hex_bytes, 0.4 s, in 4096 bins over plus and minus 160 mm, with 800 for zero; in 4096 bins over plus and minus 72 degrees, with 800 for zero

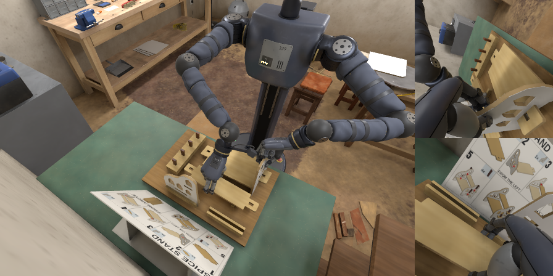R 24 748 383, -1 100 0, -54 0 -84, 63, tips 15 8 125, 24 87 125, 6 87 125, -10 40 59, -20 37 55. L 206 668 423, -29 87 -39, 82 2 -57, 2, tips 15 -38 124, 24 -56 125, 7 -56 125, -10 -41 57, -21 -38 54. Base. Camera 1653, -1 77 63, 100 1 0

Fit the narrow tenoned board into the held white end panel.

5506B54FE7FE72880D7E5800800800800800800800800800800800800800800800800800800800800800FFF800800800800800800800800800800800800800800800800800800
